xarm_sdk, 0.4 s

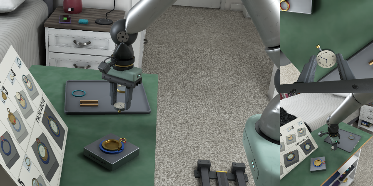R 514 -88 80, 0 0 -100, 89 -45 0, 39. Base. Camera 441 1099 708, 1 -90 -45, -100 -5 6
arm.set_servo_cartesian([514.4, -87.7, 79.8, 179.9, 0.1, 63.2])
arm.set_gripper_position(299)
base.move(0.0, 0.0, 0.0)

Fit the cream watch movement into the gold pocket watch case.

arm.set_servo_cartesian([519.1, 20.5, 85.4, 180.3, 0.1, 97.5])
arm.set_gripper_position(253)
